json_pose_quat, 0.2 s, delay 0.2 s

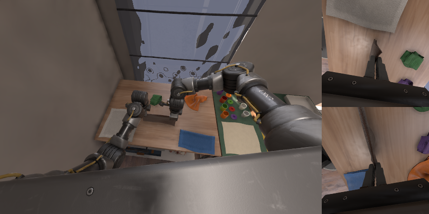R 474 -126 854, 10 -2 -100, 97 -24 10, 6. L 521 61 854, 10 -2 -99, 97 -24 10, 5. Base. Head -6 57. Camera 120 -7 1546, 54 -5 -84, -10 -99 0
{"right": {"position": [0.474, -0.126, 0.854], "rotation": [0.038, 0.787, 0.615, 0.031], "gripper": 0.006}, "left": {"position": [0.521, 0.061, 0.854], "rotation": [0.039, 0.785, 0.617, 0.034], "gripper": 0.005}, "base": [0.000, 0.000, 0.000], "head": [-0.100, 1.000]}

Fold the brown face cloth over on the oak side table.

{"right": {"position": [0.489, -0.130, 0.869], "rotation": [0.054, 0.786, 0.615, 0.040], "gripper": 0.007}, "left": {"position": [0.537, 0.058, 0.869], "rotation": [0.054, 0.784, 0.616, 0.042], "gripper": 0.007}}
